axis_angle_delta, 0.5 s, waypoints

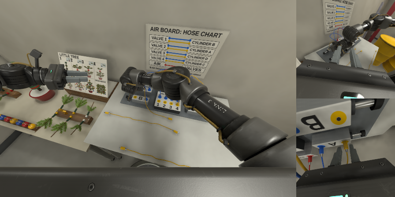R 671 76 82, 70 -13 -71, 18 98 0, 25. L 480 282 345, 33 -90 -29, -94 -34 1, 28. Base. Head 0 53. Camera 125 1 651, 61 0 -80, 0 -100 0

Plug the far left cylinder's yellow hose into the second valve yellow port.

right position: -11.2 2.4 8.9; rotation: 0.11 -0.23 0.97 29.3
left position: 0.0 0.0 0.0
base: 0.0 0.0 0.0
